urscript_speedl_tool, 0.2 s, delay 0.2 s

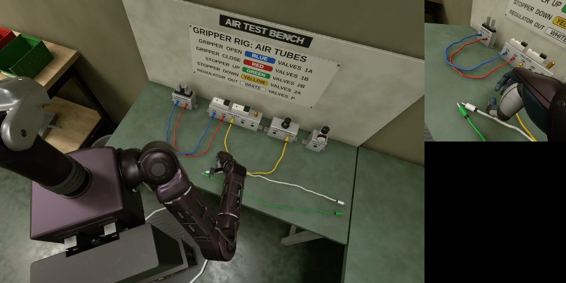R 25 961 393, -33 94 1, 4 0 100, 8, tips 15 25 90, 15 54 91, 5 37 62, -9 34 56, -18 33 50. Base. Camera 1046, 1 89 46, 100 -1 0

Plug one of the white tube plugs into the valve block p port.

speedl(in_tool([0.002, -0.002, 0.001, 0.00, 0.00, 0.00]), a=5)
rq_move(230)
set_thumb([0.000, 0.000, 0.000])
set_index([0.000, 0.000, 0.000])
set_middle([0.000, 0.000, 0.000])
set_ring([0.000, 0.000, 0.000])
set_little([0.000, 0.000, 0.000])
set_base([0.000, 0.000, 0.00])
